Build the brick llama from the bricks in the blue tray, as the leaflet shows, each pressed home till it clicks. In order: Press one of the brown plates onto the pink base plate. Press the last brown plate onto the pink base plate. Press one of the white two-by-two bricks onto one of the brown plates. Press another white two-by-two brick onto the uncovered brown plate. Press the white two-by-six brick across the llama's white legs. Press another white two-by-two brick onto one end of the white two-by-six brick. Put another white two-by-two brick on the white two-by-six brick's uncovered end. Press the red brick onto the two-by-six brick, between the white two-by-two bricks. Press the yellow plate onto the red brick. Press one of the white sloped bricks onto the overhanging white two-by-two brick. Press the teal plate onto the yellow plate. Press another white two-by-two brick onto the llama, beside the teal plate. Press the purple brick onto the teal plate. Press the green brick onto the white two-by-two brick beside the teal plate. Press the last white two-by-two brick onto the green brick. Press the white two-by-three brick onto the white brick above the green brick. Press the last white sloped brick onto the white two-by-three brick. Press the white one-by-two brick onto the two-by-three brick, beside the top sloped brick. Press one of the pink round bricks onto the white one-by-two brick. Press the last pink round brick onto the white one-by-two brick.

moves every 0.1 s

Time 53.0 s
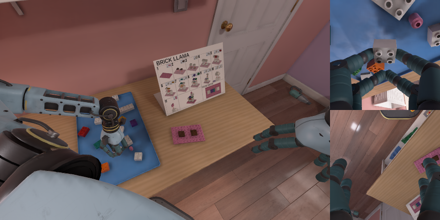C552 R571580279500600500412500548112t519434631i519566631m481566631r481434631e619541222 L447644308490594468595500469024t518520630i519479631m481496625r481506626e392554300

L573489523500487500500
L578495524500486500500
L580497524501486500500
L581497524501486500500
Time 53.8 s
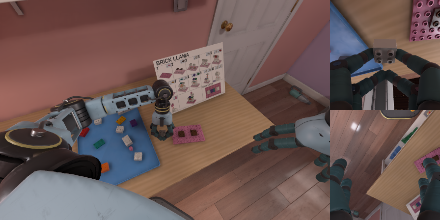C552 R571580279500600500412500548112t519434631i519566631m481566631r481434631e619540221 L499641325499594465600501500024t518520630i519479631m481496625r481506626e428590314

L571502521501488499500
L552509515501491499500
L531514509501494499500
L513513504
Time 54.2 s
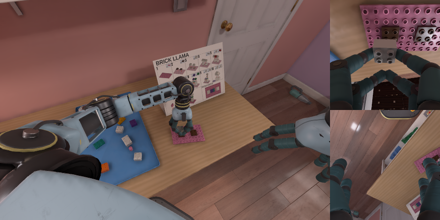C552 R571580279500600500412500548112t519434631i519566631m481566631r481434631e618540221 L518643330503594465599501511024t518520630i519479631m481496625r481506626e447592317

hold
L500503500
hold
hold
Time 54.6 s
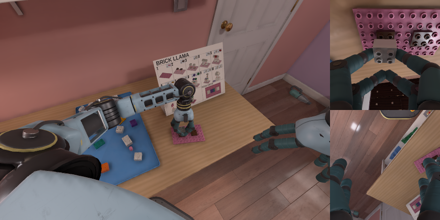C552 R571580279500600500412500548112t519434631i519566631m481566631r481434631e619540221 L519645331504594466599500512024t518520630i519479631m481496625r481506626e448593317

L500506500501500501500
L501511500501500502500
L501512499
L501510499
